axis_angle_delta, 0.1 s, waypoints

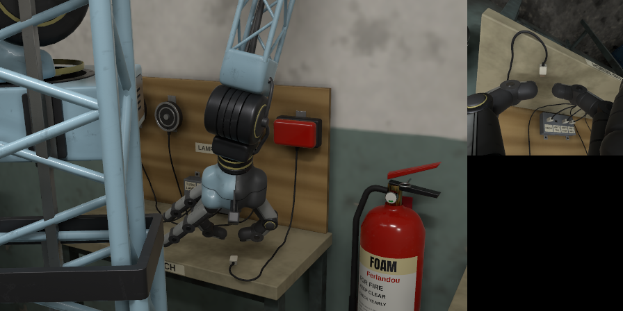R 382 -236 64, 39 5 -92, 5 100 8, 20, tips 0 -23 158, 30 121 160, 0 20 160, -30 124 157. Camera -628 -245 501, 96 0 -27, 0 -100 -2

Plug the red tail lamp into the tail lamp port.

position: 1.0 -0.2 -4.9; rotation: -0.17 0.61 -0.77 0.4; gripper: 1.9; thumb: 0.0 0.0 0.0; index: 0.0 0.2 -0.2; middle: 0.0 0.0 0.0; ring: 0.0 0.0 -0.1
